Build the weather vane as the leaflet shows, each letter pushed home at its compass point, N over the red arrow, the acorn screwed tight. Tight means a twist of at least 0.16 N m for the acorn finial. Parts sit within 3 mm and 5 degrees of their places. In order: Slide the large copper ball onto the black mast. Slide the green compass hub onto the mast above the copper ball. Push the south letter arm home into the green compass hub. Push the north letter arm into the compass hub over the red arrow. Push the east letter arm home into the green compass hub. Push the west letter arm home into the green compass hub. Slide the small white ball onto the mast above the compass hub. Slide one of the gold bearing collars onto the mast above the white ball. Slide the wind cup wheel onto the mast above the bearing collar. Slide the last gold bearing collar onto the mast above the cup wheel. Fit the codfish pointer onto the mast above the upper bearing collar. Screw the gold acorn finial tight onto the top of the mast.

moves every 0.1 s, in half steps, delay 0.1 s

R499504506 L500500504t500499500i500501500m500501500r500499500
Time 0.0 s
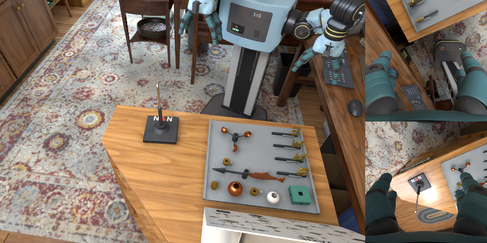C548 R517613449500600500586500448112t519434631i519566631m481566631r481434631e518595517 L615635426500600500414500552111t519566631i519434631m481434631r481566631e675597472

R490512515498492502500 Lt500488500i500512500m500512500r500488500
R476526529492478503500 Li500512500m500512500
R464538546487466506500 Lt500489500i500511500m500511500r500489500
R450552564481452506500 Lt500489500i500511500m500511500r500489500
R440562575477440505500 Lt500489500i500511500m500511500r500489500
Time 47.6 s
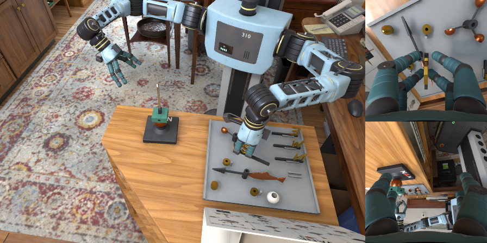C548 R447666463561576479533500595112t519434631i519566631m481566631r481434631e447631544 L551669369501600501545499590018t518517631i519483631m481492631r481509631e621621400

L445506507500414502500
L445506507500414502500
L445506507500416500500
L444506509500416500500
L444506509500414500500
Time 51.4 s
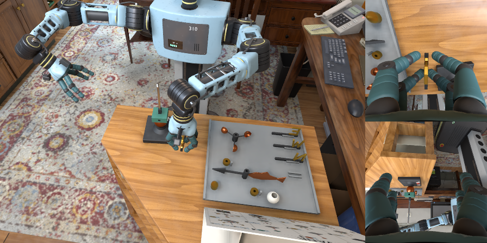C548 R402667441565576498503500600112t519434631i519566631m481566631r481434631e383631520 L501671377499600501402499519018t518517631i519483631m481492631r481509631e561620427

B510454531
B508461526
B506469521
B505478515
B503488508
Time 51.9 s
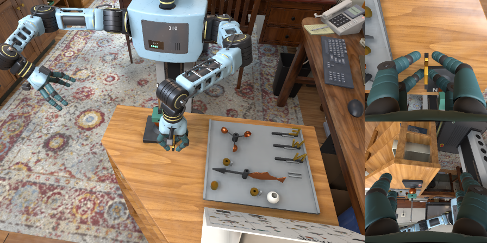C548 R389667431564576505493500600112t519434631i519566631m481566631r481434631e358631505 L494671377499600501400499508018t518517631i519483631m481492631r481509631e547620434

hold
hold
hold
hold
hold
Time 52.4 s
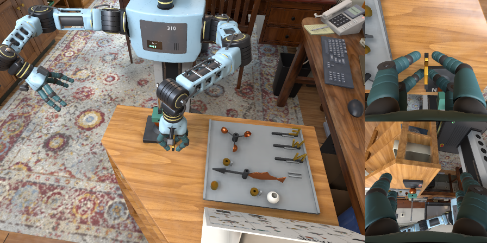C548 R389666431564577505492500600112t519434631i519566631m481566631r481434631e358631505 L495671377499600500400499508018t518517631i519483631m481492631r481509631e546620434

hold
hold
hold
L483502510
L461502519
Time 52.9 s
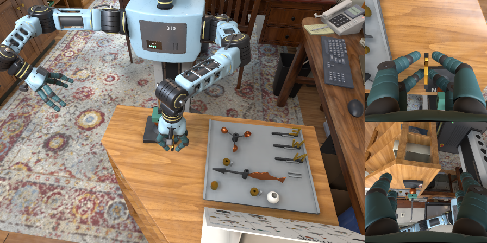C548 R389666431564576505492500600112t519434631i519566631m481566631r481434631e358631504 L494671377499600501400499508018t518517631i519483631m481492631r481509631e546620434

L436502528
L425500533
L427500533
L438502529
L461502519
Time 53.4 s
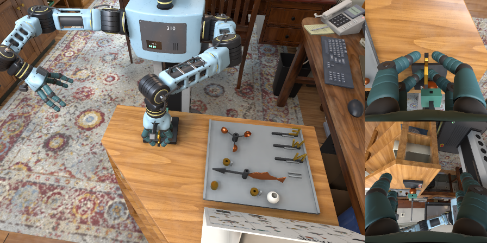C548 R389667431564576505492500600112t519434631i519566631m481566631r481434631e358631504 L481671382499600500400499508018t518517631i519483631m481492631r481509631e539620434

hold
hold
hold
hold
L507502505500498498500
L513504510
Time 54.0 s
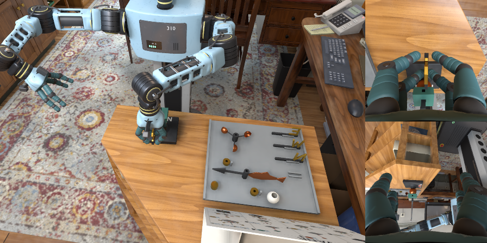C548 R389666431564576505492500600112t519434631i519566631m481566631r481434631e358631504 L477671384499600501400499508018t518517631i519483631m481492631r481509631e536620434

L514504514499498496500
L514502518
L508502519
L506502519e510488503
hold
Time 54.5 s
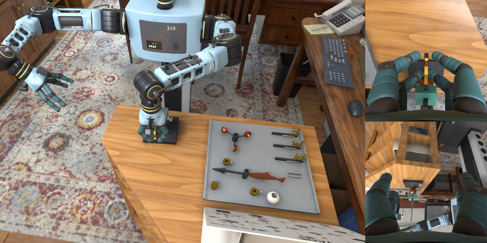C548 R389666431564576505492500600112t519434631i519566631m481566631r481434631e358631504 L479672386501600500400501507018t518517631i519483631m481492631r481509631e539620434

L503500508
hold
hold
hold
L505502511
L506502519
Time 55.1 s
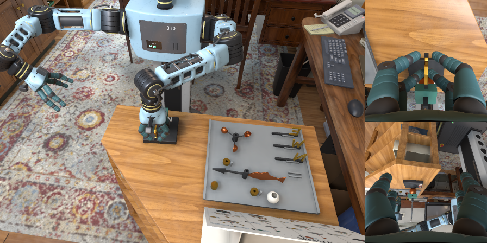C548 R389666431564576505492500600112t519434631i519566631m481566631r481434631e358631504 L479672387501600500400501507018t518517631i519483631m481492631r481509631e540618434

L505502523
L505500523502500502500
L504500521
L504500517
hold
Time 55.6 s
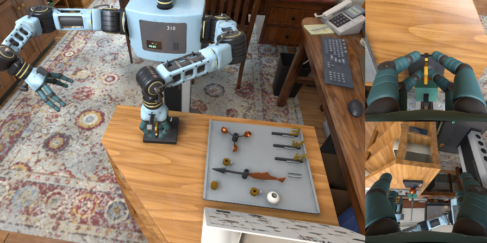C548 R389666431564576505492500600112t519434631i519566631m481566631r481434631e358631504 L480672391501600500400501507018t518517631i519483631m481492631r481509631e543618435

L503502510
L501502508500500500500
hold
hold
hold
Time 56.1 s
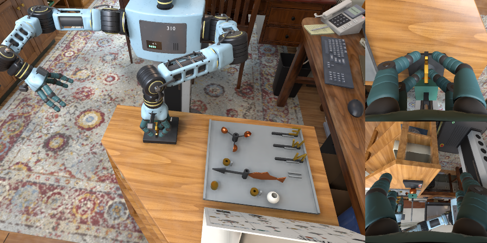C548 R389666431564576505492500600112t519434631i519566631m481566631r481434631e358631505 L480672392500600500400500507018t518517631i519483631m481492630r481509631e544618435

Lm500500499r500500499
Lm500492501r500508501
Lt500502500i500497500m500487501r500512501
Li500498500m500489501
Lm500493501r500507501
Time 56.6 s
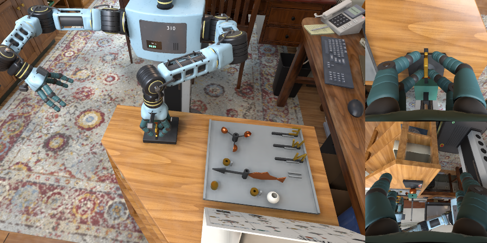C548 R389666430564576505492500600112t519434631i519566631m481566631r481434631e358631504 L480672392501600501400501507020t518518631i519482631m481486630r481514631e544618435

hold
L504488502
L504464502
L502440502
L502430502
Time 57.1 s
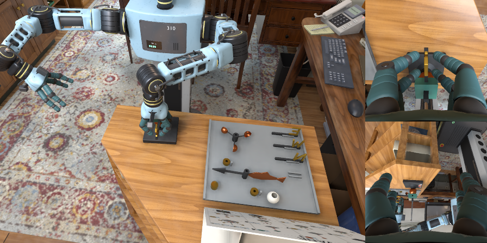C548 R389666430564576505492500600112t519434631i519566631m481566631r481434631e358631504 L480670392500600501400500507021t518519631i519481631m481482631r481519631e544617435

L502440502
L502462502
hold
hold
hold
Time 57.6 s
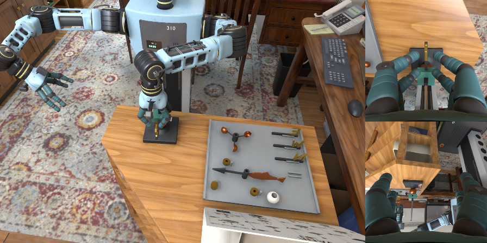C548 R389666431564576505492500600112t519434631i519566631m481566631r481434631e358631504 L480659392500600501400500507021t518519631i519481631m481482631r481519631e542613436

hold
L503516490
L501528478
L500540468e472516495
L500542466
L500542466
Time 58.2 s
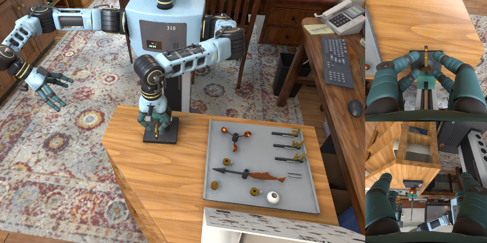C548 R389666430564576505492500600112t519434631i519566631m481566631r481434631e358631504 L480663388501600501400501507021t518519631i519481631m481482631r481519631e539616435

L500542466
L500544466
L500544466
L500542466
L500540468
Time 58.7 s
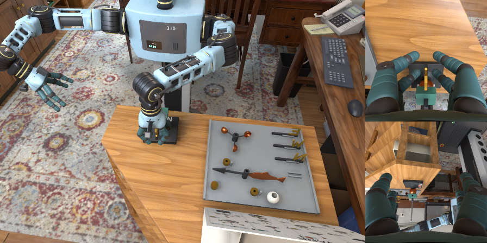C548 R389666431564576505492500600112t519434631i519566631m481566631r481434631e358631504 L479671382501600501400501507021t518519631i519481631m481482631r481519631e535620434

L501528478
hold
L502506498
hold
L504502502
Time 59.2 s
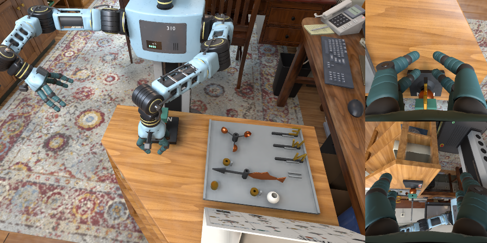C548 R389666431564576505492500600112t519434631i519566631m481566631r481434631e358631504 L479676377501600501400501507021t518519631i519481631m481482631r481519631e530624434

hold
Lm500509499r500490499
hold
Lm500510499r500490498
Lm500508499r500492498
hold
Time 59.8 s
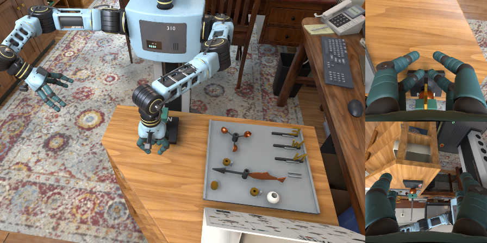C548 R389666431564576505492500600112t519434631i519566631m481566631r481434631e358631504 L479676377501600501400501507021t518519631i519481631m481492630r481508630e530624434

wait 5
L503502506
L503502512
L504500517
L504500519
L504500517
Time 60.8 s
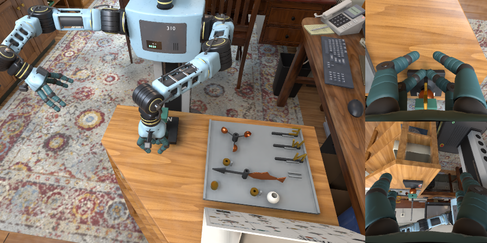C548 R389666431564576505492500600112t519434631i519566631m481566631r481434631e358631504 L479676378501600500400501507021t518519631i519481631m481493630r481507630e533624434

L504502517
L504502517
L504500517
L502500514
Lm500503498r500497499
